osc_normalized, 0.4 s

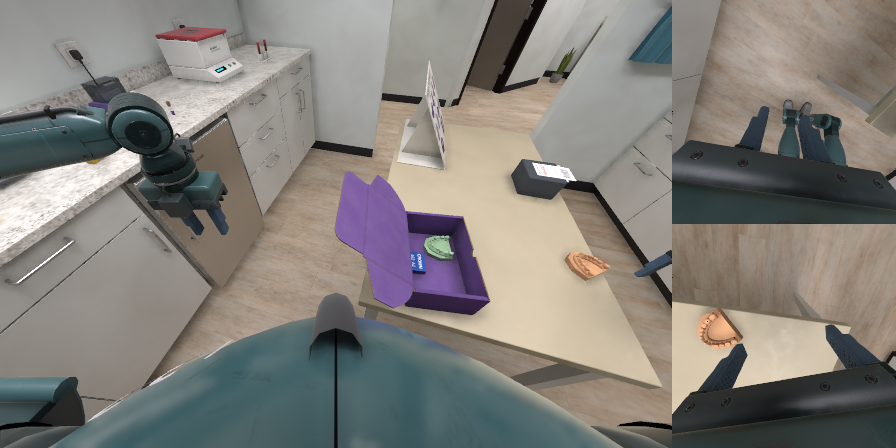R 298 -677 903, -1 -1 -100, -100 -9 1, 105. L 401 248 1001, 1 -1 -100, 0 -100 1, 40. Base. Head 0 49. Camera 107 -1 1345, 66 0 -75, 0 -100 0

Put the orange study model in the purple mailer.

[0.000, 0.000, 0.000, 0.000, 0.000, 0.000, -0.91, 0.000, 0.000, 0.000, 0.000, 0.000, 0.000, 0.28, -0.074, -0.256, 0.165, 0.000, 0.000]
